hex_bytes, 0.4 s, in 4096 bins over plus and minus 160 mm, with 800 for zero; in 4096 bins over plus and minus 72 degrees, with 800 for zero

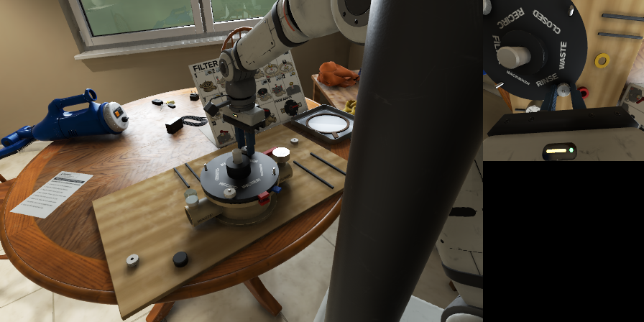R -27 403 635, -1 100 0, -67 -1 75, 26. Base. Camera 529, -6 57 82, 100 10 0

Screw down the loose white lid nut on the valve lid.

800800800800800D58DF2800800800
